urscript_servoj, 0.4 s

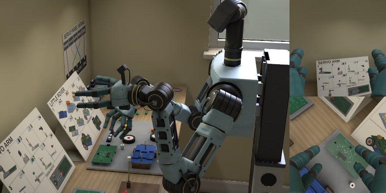R joints 18 -2 -20 112 15 -97 68, 512 -45 148, 44 35 -83, 73 -68 10, 60, tips 19 -38 131, 19 38 131, -19 38 131, -19 -38 131. L joints 24 29 38 136 58 -85 88, 470 373 485, 98 -19 -7, -19 -98 3, 112, tips 19 66 131, 19 -66 131, -19 -66 131, -19 66 131. Torso joints 680. Base. Camera 81 1598 980, 17 -91 -37, -98 -18 0
servoj([0.3227, -0.0270, -0.3450, 1.9614, 0.2580, -1.6909, 1.1940]) # right
rq_move(119) # right
set_thumb([0.019, -0.038, 0.131]) # right
set_index([0.019, 0.038, 0.131]) # right
set_middle([-0.019, 0.038, 0.131]) # right
set_ring([-0.019, -0.038, 0.131]) # right
servoj([0.4192, 0.5049, 0.6687, 2.3701, 1.0110, -1.4899, 1.5398]) # left
rq_move(0) # left
set_thumb([0.019, 0.066, 0.131]) # left
set_index([0.019, -0.066, 0.131]) # left
set_middle([-0.019, -0.066, 0.131]) # left
set_ring([-0.019, 0.066, 0.131]) # left
set_torso([0.680])
set_base([0.000, 0.000, 0.0000])

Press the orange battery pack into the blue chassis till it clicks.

servoj([0.3245, -0.0297, -0.3547, 1.9578, 0.2313, -1.7162, 1.2174]) # right
rq_move(118) # right
set_base([0.000, 0.000, 0.0001])
